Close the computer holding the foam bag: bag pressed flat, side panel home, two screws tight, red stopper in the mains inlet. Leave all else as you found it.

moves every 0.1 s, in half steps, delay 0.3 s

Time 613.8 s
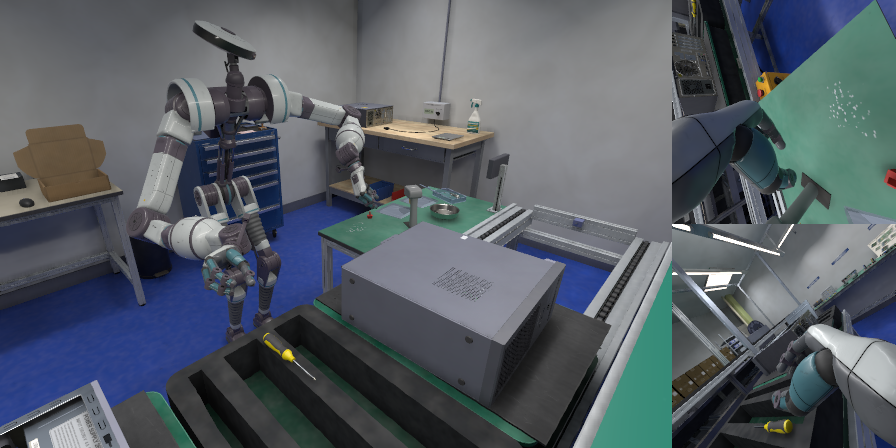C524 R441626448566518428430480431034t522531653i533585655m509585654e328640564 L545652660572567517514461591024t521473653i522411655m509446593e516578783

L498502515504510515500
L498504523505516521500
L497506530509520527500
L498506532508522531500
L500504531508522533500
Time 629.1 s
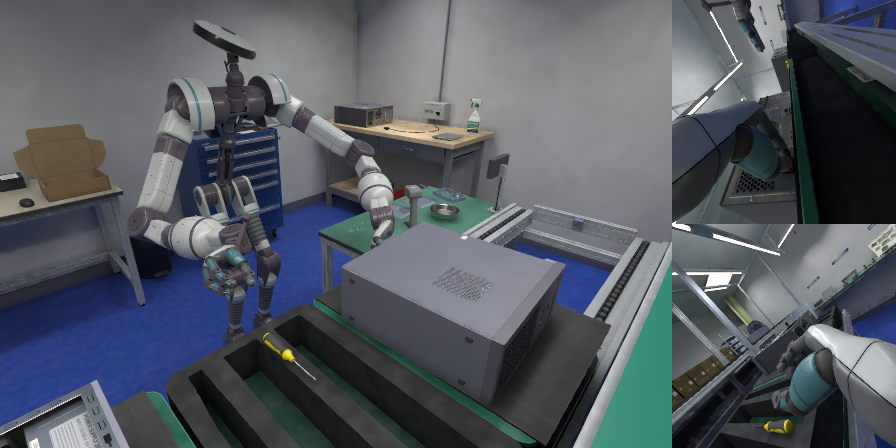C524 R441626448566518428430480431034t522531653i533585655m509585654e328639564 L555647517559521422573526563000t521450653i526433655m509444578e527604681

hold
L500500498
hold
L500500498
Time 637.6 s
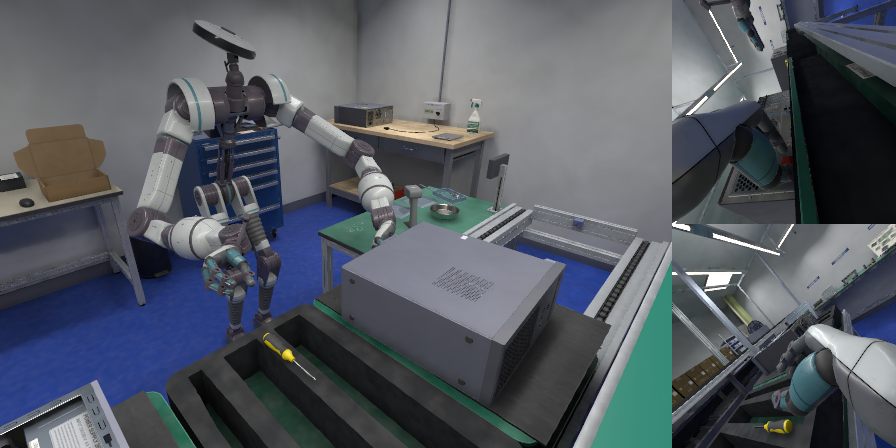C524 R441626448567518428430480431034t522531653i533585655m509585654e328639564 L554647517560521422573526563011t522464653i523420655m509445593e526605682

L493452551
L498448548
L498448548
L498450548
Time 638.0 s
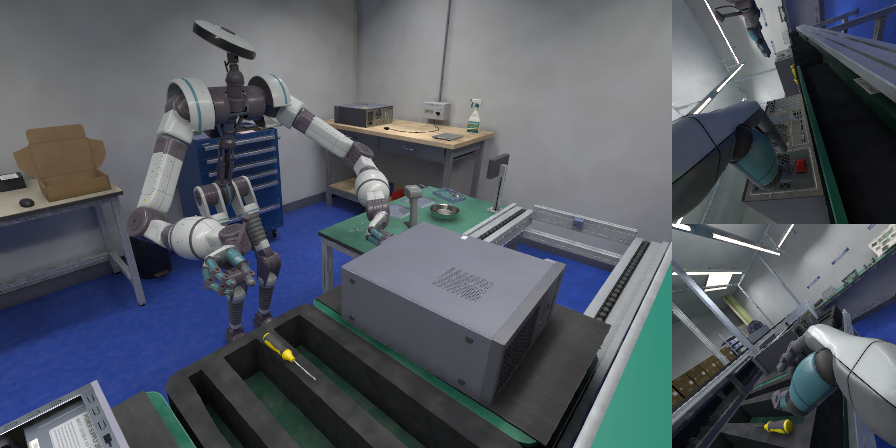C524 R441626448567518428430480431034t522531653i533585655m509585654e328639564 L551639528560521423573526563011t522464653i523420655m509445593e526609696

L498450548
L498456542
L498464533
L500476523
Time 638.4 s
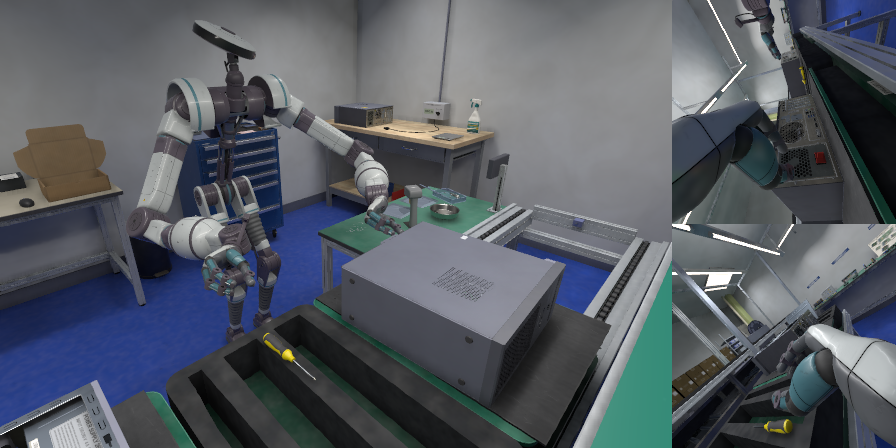C524 R441626448567518428430480431034t522531653i533585655m509585654e328639564 L550629538560521423573526563011t521464653i523420655m509445593e528609708

L500484515
L500490508
hold
L500500500
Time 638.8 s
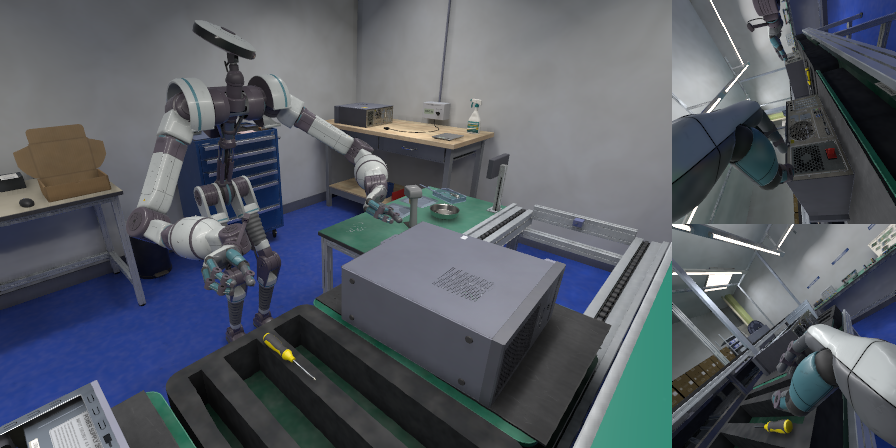C524 R441626448567518428430480431034t522531653i533585655m509585654e328639564 L550623544560521423573526563011t521464653i523420655m509445593e528609714

hold
hold
hold
hold
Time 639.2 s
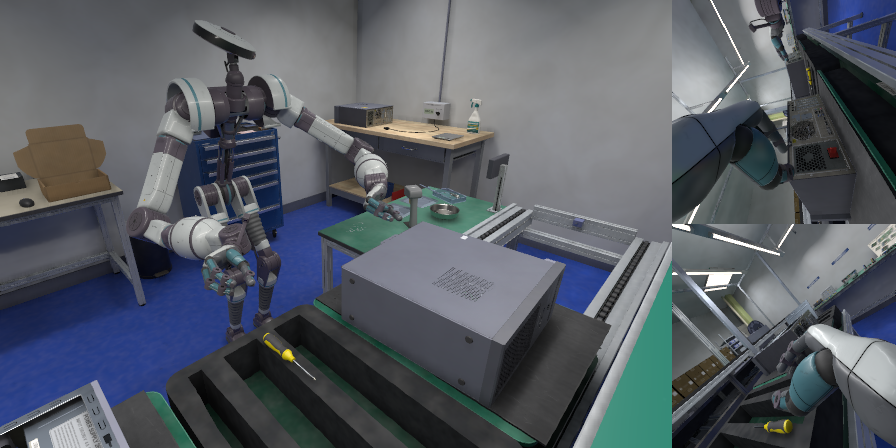C524 R441626448566518428430480431034t522531653i533585655m509585654e328639564 L550622544560521422573526563011t521464653i523420655m509445593e528609715

hold
hold
hold
hold
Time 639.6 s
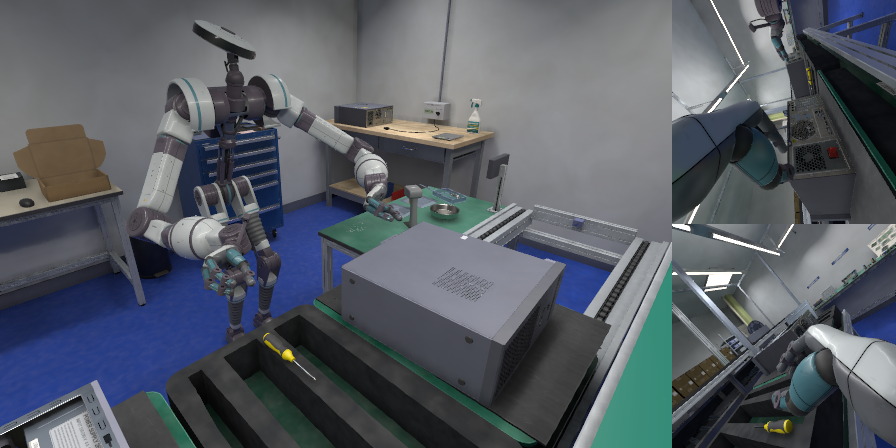C524 R441626448566518428430480431034t522531653i533585655m509585654e328639564 L550622544560521422573526563011t521464653i523420655m509445593e528609715

hold
hold
hold
hold
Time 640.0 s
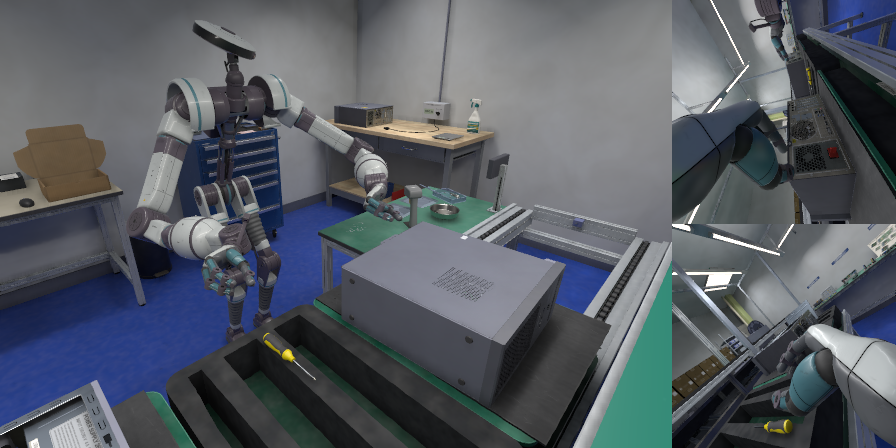C524 R441626448566518428430480431034t522531653i533585655m509585654e328639564 L550622544560521422573526563011t521464653i523420655m509445593e528609715

done
